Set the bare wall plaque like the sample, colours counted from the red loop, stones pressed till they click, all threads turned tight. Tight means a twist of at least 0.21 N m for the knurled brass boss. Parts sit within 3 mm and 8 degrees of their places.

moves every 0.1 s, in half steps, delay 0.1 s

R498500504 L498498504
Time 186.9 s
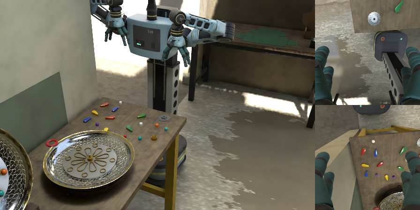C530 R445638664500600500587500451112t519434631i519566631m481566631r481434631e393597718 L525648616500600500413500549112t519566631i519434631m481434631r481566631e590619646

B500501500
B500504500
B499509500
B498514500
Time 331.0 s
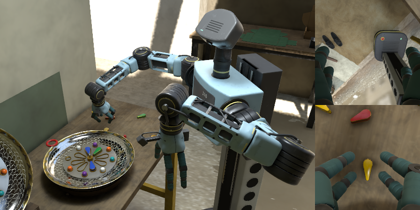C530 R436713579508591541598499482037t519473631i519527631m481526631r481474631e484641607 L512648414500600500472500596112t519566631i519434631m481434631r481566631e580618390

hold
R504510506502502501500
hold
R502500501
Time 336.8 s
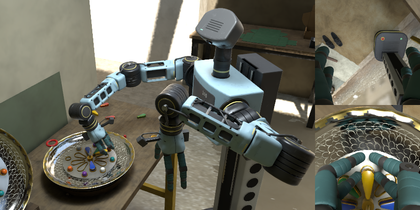C530 R450705509540591514533500406001t519491629i519508628m481518631r481483631e472643563 L512648414500600500472500596112t519566631i519434631m481434631r481566631e580618390

Ri500498499r500513495
Rt500499501i500502501m500490497r500509497
Rt500495502i500508503m500496499r500503499
R502500505t500497501i500506502m500494498r500505498
Rt500495502i500507503m500496500r500503500
Rm500495500r500504500
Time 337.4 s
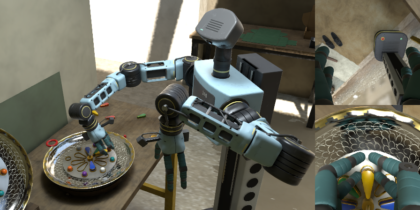C530 R450705509540591514533500406006t519489630i519510629m481518631r481483631e472643563 L512648414500600500472500596112t519566631i519434631m481434631r481566631e580618390

Rm500494500r500505500
R501498503
Rm500493499r500506499
Rm500493498r500507498
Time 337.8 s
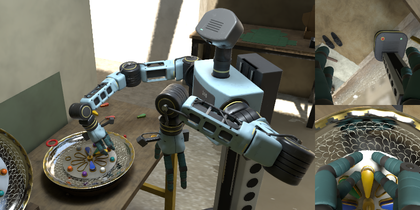C530 R450705509540591514533500406012t519486631i519514631m481518632r481482632e472643564 L512648414500600500472500596112t519566631i519434631m481434631r481566631e580618390

R502504501m500492498r500508498
R502514501500498500500m500492497r500509497
R502522501m500491497
R501522503r500510496
R501518503m500490496
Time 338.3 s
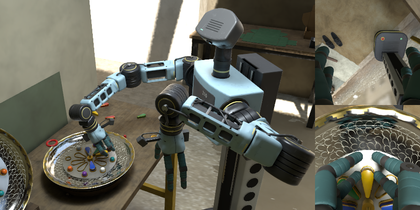C530 R450707509540591514534500406012t519486631i519514631m481517632r481482632e472644563 L512648414500600500472500596112t519566631i519434631m481434631r481566631e580618390

R501514503500500500500r500511496
R501510503m500489496
Rr500512496
Rm500488495
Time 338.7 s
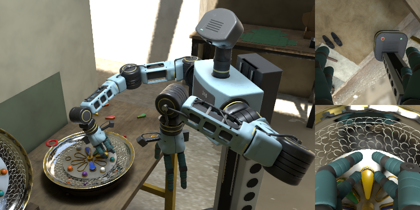C530 R450710509540591514534500406012t519486631i519514631m481517632r481483632e473645562 L512648414500600500472500596112t519566631i519434631m481434631r481566631e580618390

Rm500487495r500513495
hold
Rm500487495r500514495
Rm500486495r500515495
Rt500489500i500511500m500498496r500503496
Rm500500496r500501496
Ri500510500m500501496r500500496
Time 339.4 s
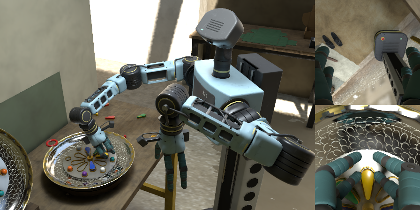C530 R450710509540591514534500406021t519481631i519518631m481518631r481482631e473646562 L512648414500600500472500596112t519566631i519434631m481434631r481566631e580618390

Rm500501498r500499498
Rm500502499r500498499
Rm500503500r500497500
Rm500504502r500495501
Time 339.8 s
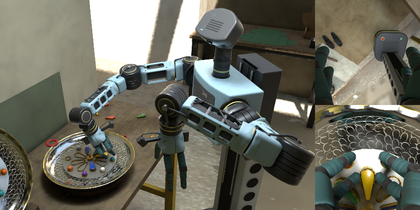C530 R450710509540591514534500406034t519475631i519525631m481520628r481480628e473646562 L512648414500600500472500596112t519566631i519434631m481434631r481566631e580618390

Rm500505502r500495502
Rm500504502r500496502
Rr500497502
Rm500501501
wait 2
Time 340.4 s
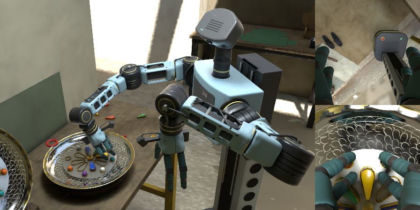C530 R450710509540591514534500406035t519475631i519526631m481525631r481474631e473646562 L512648414500600500472500596112t519566631i519434631m481434631r481566631e580618390

R501482503t500499500i500501500m500501500r500499500
R501466507
R500450537t500499500
R498442573500502500500
R496446615e502468605 Le497500501
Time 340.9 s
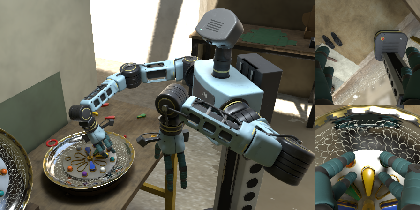C530 R450706510540591514534500406036t519474631i519526631m481526631r481474631e472644564 L512648414500600500472500596112t519566631i519434631m481434631r481566631e580618390

R493456642e512472624
R492470661501504498500e520476629
R491480667501504498500e531484625
R492490670501504498500e541490621
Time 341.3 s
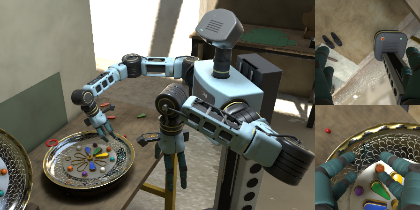C530 R448699529539591514533500406036t519474631i519526631m481526631r481473631e473639582 L512648414500600500472500596112t519566631i519434631m481434631r481566631e580618390

R494498671501504498500e545496612
R494506671e549500600
R492512672503504499500e551502590
R492520672503504499500e551504580
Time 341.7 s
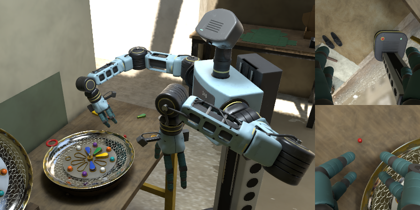C530 R447698555540591512530499405037t519474631i519526631m481526631r481473631e480638601 L512648414500600500472500596112t519566631i519434631m481434631r481566631e580618390

R492528670
R493538668502504501500
R493548664
R494560656502504501500
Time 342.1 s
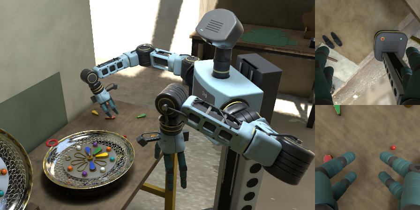C530 R445702582541591512528499404037t519474631i519526631m481526631r481473631e488639613 L512648414500600500472500596112t519566631i519434631m481434631r481566631e580618390

R496570641
R498570610
R499564575
R500544543502500501500
